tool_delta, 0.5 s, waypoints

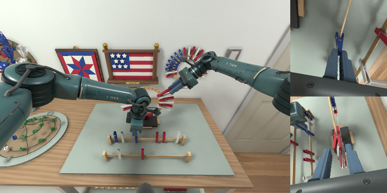R 133 331 505, -70 72 0, 0 0 100, 28. L -51 474 354, -17 99 0, -1 0 -100, 6. Base. Camera 1435, 0 60 80, 100 0 0

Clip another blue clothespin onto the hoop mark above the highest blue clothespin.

R517437502500478500500 L468479422500518500494 B500500500
